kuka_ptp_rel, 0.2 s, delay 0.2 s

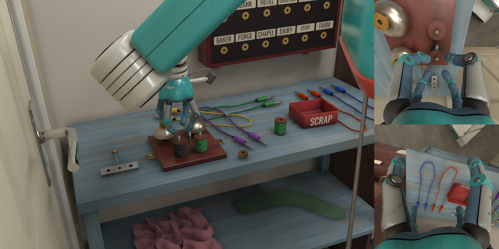R joints 58 -2 -43 58 40 -97 -37, 483 14 981, 0 0 -100, 0 100 0, 126, tips 0 -73 123, 72 0 123, 0 72 123, -72 0 123. L joints -20 47 9 107 49 -89 78, 236 528 897, -1 0 -100, -24 -97 0, 36, tips 0 27 122, 23 0 121, 0 -22 122, -23 0 122. Torso joints 618. Base. Camera -566 302 1324, 86 22 -45, 22 -97 -5

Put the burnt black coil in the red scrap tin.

L: PTP_REL {A1 0.41, A2 -0.82, A3 -1.09, A4 -1.91, A5 -1.01, A6 1.60, A7 -0.76}
L: GRIP(43.9)
